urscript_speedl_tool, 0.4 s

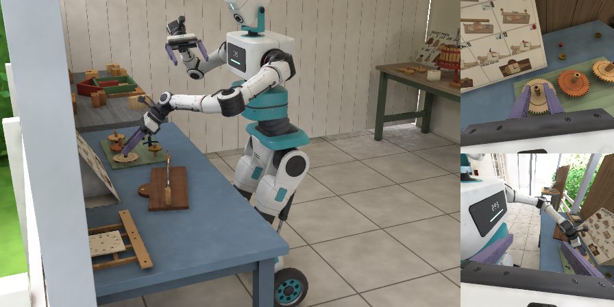R -173 449 2285, 33 41 -85, -94 5 -34, 128. L -420 733 1949, -69 71 -14, -20 0 98, 34. Base. Camera 784, 0 36 93, 100 1 0

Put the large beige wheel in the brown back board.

speedl(in_tool([0.000, 0.000, 0.000, 0.00, 0.00, 0.00]), a=5) # right
rq_move(0) # right
speedl(in_tool([0.001, 0.000, -0.001, 0.00, 0.00, 0.00]), a=5) # left
rq_move(254) # left
set_base([0.000, 0.000, 0.000])
